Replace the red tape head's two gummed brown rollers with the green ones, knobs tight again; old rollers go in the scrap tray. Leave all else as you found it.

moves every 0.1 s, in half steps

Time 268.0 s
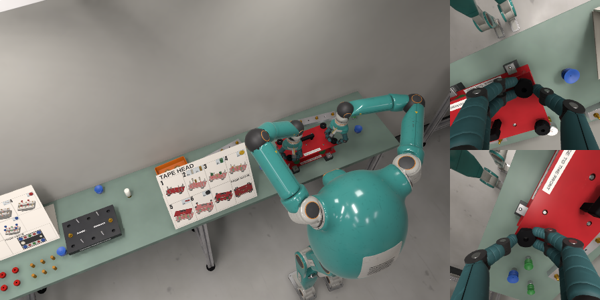C557 R622919536500600500426500567022t500480645i512519646m488519646e697857539 L565920512500600500401500514022t500520645i512481646m488481646e521819468

R498498499500616500500 L501498503499616502500
R498500499498616499500 L501498503497616501500e482522501
R498500499497616501500 L501500503497616501500
R498500499499618502500 L501500503499616502500
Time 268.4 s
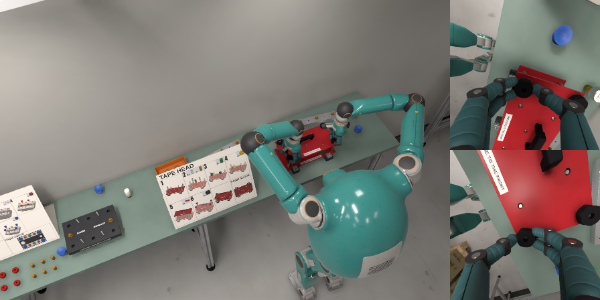C557 R622919536500600500503500600022t500480645i512519646m488519646e696856539 L565920512500600500446500584022t500520645i512480646m488481646e517825469

R498500499500618500500e498490499 L502498501500616500500
R497500501498616499500 L502498501500616500500
R497500501497616501500 L502500501499616502500e490516503
R499500502499616502500 L502500501499616502500
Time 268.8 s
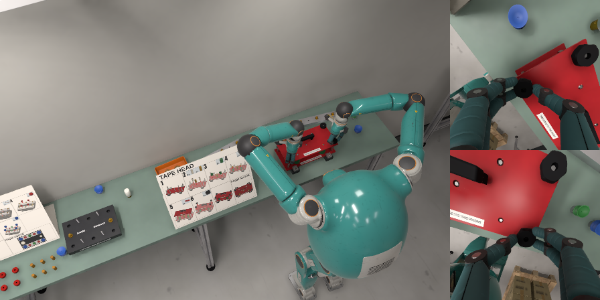C557 R622919536500600500571500571022t500480645i512519646m488519646e696855539 L566920512500600500518500598022t500520645i512480646m488481646e513829469

R499500502499616502500e498490499 L502498501497616501500
R499500502498616499500 L500498500497616501500
R499500502498616499500 L500500500499616502500
R499500502499616502500 L500500500499616502500e492512499
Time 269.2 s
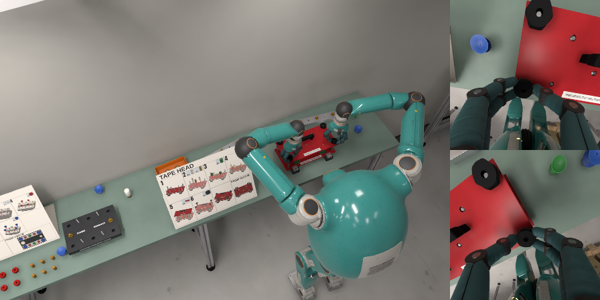C557 R621919536500600500598500482022t500480645i512519646m488519646e695854539 L566920512500600500591500541022t500519645i512480646m488480646e511834469

R499500502499616502500 L500500500499616502500
R501500503500616500500 L500500500499616502500
R501500503498616499500e499488497 L500500500497616501500e492514499
R501500503499616502500 L498500499497616501500
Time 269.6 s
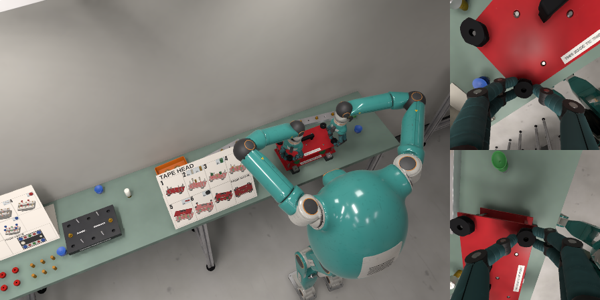C557 R622919536500600500550500414022t500480645i512519646m488519646e695852538 L566920511500600500590500457022t500520645i512480646m488481646e509837469

R502500501499618502500 L498500499497616501500
R502500501500616500500 L497500501497616501500e492512499
R502500501498616499500 L499500502499616502500
R502500501500616500500e501488498 L499500502499616502500
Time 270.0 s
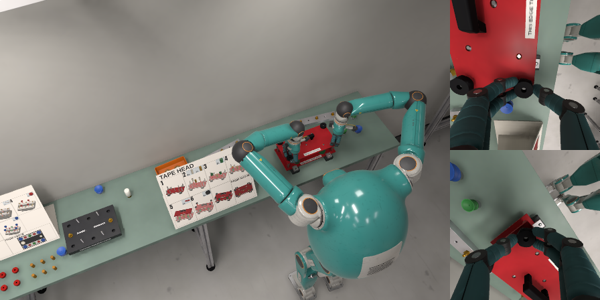C557 R622919536500600500467500406022t500480645i512519646m488519646e696851538 L566920511500600500527500404022t500520645i512481646m488481646e508840469

R502500501500616500500 L499500502497616501500
R501500498500616500500 L499500502497616501500
R501500498499608502500 L499500502498610499500e496508498
R500500500499568502500 L499500502500570500500
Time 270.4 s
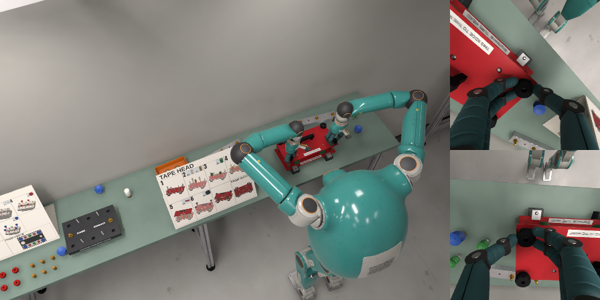C557 R622919536499600500410500457022t500480645i512519646m488519646e696849538 L565920511500600500449500414022t500520645i512481646m488481646e507843469

R500500500500526500500
L501500503500504500500
hold
hold
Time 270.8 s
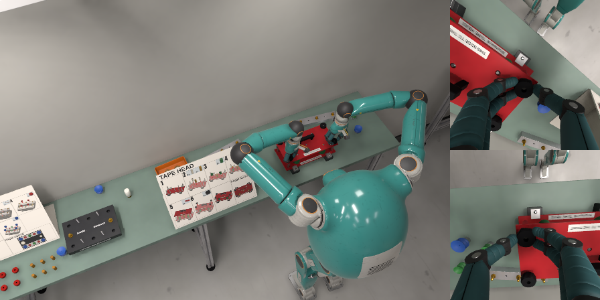C557 R622919536500600500407500462022t500480645i512519646m488519646e696849538 L565920511500600500445500417022t500520645i512481646m488481646e507843469

R500500500500498500500t500514495i500490496m500490496 L502500501500498500500t500486495i500511496m500510497
R500500500500496500500t500505499i500496499m500496499 L502500501500494500500t500495499i500504499m500504499
R500500500500492500500t500499500i500501500m500501500 L501500503500490500500t500501500i500499500m500499500
R500500500500480500500t500498500i500502500m500502500 L500500500500480500500t500502500i500498500m500498500
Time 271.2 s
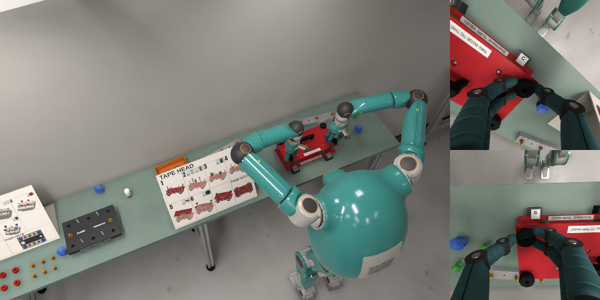C557 R622919536499600500409500457025t500478645i512521647m488520647e696849538 L565920511500600500449500414025t500522646i512480646m488480646e507843469

R499500502500442500500t500497500i500503500m500503500 L500500500500442500500t500502499i500496500m500496500
R499500502501404498500t500496500i500504500m500504500 L503500499503404499500t500503500i500495500m500496500
R499500502501388498500t500494500i500506500m500507500e497502501 L503500499503386499500t500506500i500493500m500494500e506484500
R497500501500384500500 L502500501501382498500t500506500m500495500
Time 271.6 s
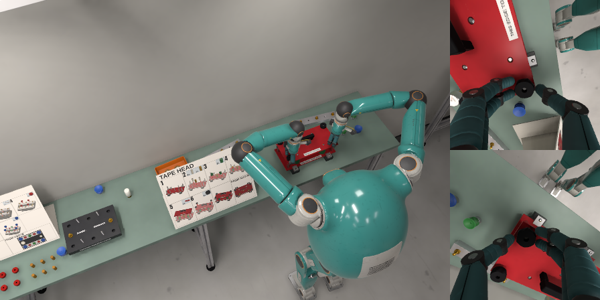C557 R622919536500600500448500415033t500474645i512524647m488524647e696850538 L566920511500600500505500400033t500526645i512475647m488476646e507841469

R498498499502382501500 L502500501501382498500t500504500i500497500
R498500499502382501500 L502500501503382499500e506484500
R498500499502382501500i500501500 L502498501503384499500
R500500500501382498500e497502501 L500500500501382498500e509482499
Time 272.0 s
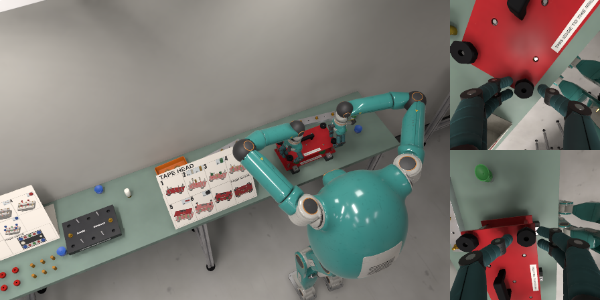C557 R622919536499600500542500409040t500471645i512528647m488528647e696852538 L566920512500600500586500449040t500529645i512472647m488472646e509838469

R501500498501382498500 L499500502501382498500
R498500499500382500500 L499500502503382499500
R499502497500382500500 L499502502503382499500e508484501
R498500499502382501500e500502500 L499500502503382499500
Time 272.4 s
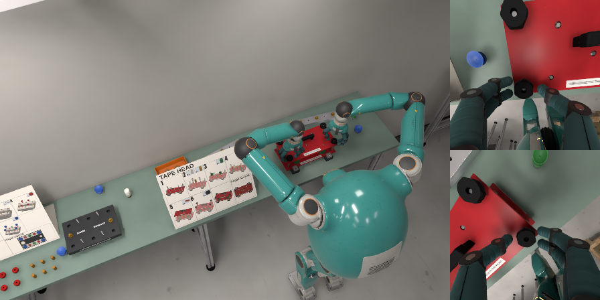C557 R621919536500600500597500475040t500471645i512528647m488528647e696854539 L566920512500600500594500534040t500529645i512472647m488472646e511835469

R501500498502384501500 L500498500501384498500
R501498498502384501500 L499496502501384498500
R501502498501382498500 L498502499501382498500
R500500500502382501500 L499500502503382499500e513480501
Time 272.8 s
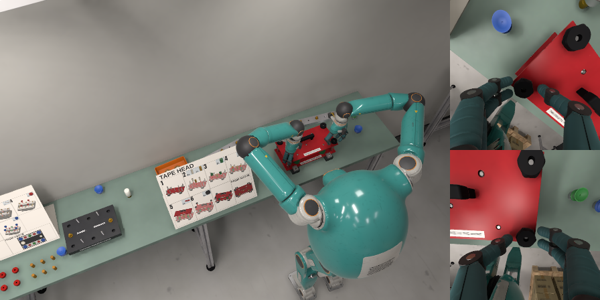C557 R621919536500600500582500558040t500471645i512528647m488528647e696855539 L566920512500600500535500594040t500529645i512472647m488472646e512831469

R500500500502382501500e502502501 L499500502503382499500
R503500499500382500500 L498500499501382498500
R503498499501382498500 L499498497501382498500e514476497
R503500499503382499500 L498500499501382498500
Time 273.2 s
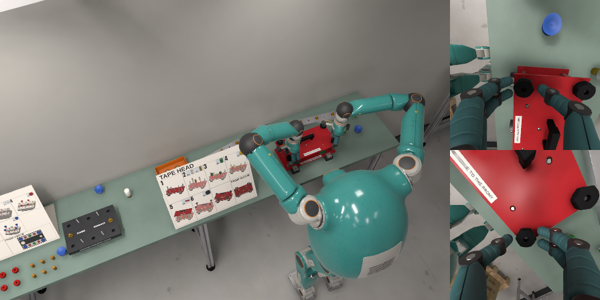C557 R622919535500600500508500600040t500471645i512528647m488528647e696856539 L565920512500600500450500587040t500529645i512472647m488472646e515826469

R502500501502382501500 L498500499500384500500
R502500501500384500500e503502499 L498500499503384499500e520474497
R502500501500384500500 L499500497503382499500
R501498503500382500500 L501498498501382498500
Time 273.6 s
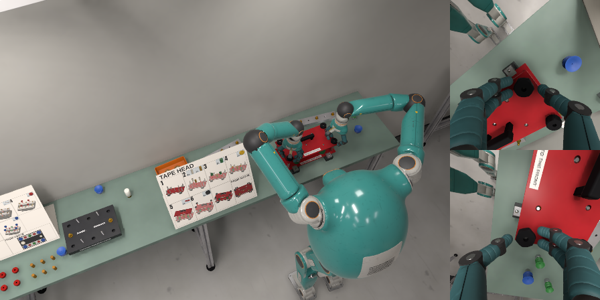C557 R622919536499600500437500578040t500471645i512528647m488528647e697857539 L565920512500600501404500528040t500529645i512472647m488472646e519821468

R501502503501382498500 L501500498501384498500
R499500502503390499500e499502502 L500500500503392499500e529472499
R500500500502430501500 L499500497500430500500
hold
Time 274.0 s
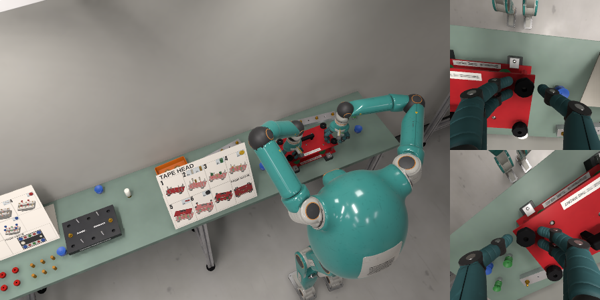C557 R622919536499600500401499514040t500471645i512528647m488528647e697858539 L565920511500600500410500456040t500529645i512472647m488472646e524816468

L500500500500496500500
hold
hold
Rt500504500i500496500m500496500 L500500500500502500500t500496500i500504500m500504500
R500500500500502500500t500512500i500488500m500488500 L500500500500504500500t500488500i500512500m500512500
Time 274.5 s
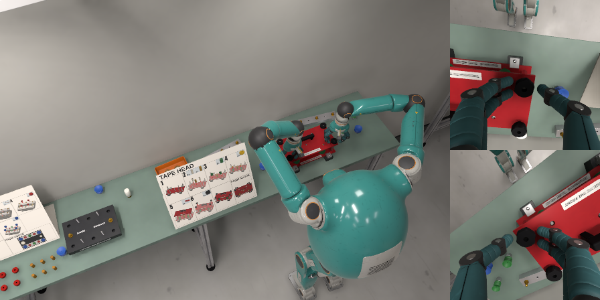C557 R622919536499600500401499515036t500473645i512526647m488527647e697858539 L565920512500600500410500456036t500527645i512474647m488474646e524816468

R500500500500506500500t500512500i500488500m500488500 L500500500500506500500t500488500i500512500
R500500500500510500500t500502500i500499500m500499500 L500500500500510500500t500498500i500502500m500501500
R500500500500518500500t500505497i500496498m500497498 L500500500500516500500t500494497i500505498m500504498
R500500500498530499500t500513494i500491496m500492496 L500500500500530500500t500486494i500510496m500509496
